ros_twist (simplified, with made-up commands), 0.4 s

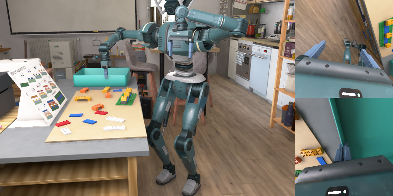R 296 -437 78, 1 0 -100, -78 -62 0, 3. L 402 272 302, 1 -1 -100, 0 -100 1, 110. Base. Camera 1563 1039 487, -73 -62 -29, -65 76 -2

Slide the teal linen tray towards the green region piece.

right_twist: {linear: {x: 0.000, y: 0.000, z: 0.000}, angular: {x: 0.01, y: 0.01, z: 0.00}}
right_gripper: {position: 0.043}
left_twist: {linear: {x: 0.000, y: 0.000, z: 0.000}, angular: {x: 0.00, y: 0.00, z: 0.00}}
left_gripper: {position: 0.110}
cmd_vel: {linear: {x: 0.000, y: 0.000}, angular: {z: 0.000}}
